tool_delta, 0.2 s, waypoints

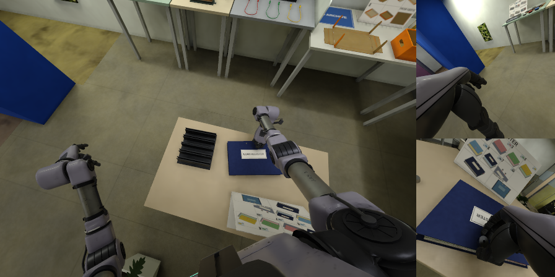R 332 873 311, 0 100 0, -25 0 -97, 27, tips 15 25 124, 22 68 125, 5 67 125, -11 40 66, -27 38 59. L -556 655 168, 0 99 15, 70 11 -70, 96, tips 15 12 123, 26 -105 124, 5 -106 125, -16 -106 122, -40 -102 103. Base. Camera 1702, 0 93 36, 100 0 0

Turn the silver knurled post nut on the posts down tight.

R500500501500500501494t500502500i500495500m500496500r500500500l500500500 L500500500t500500500i500500500m500500500 B500500500
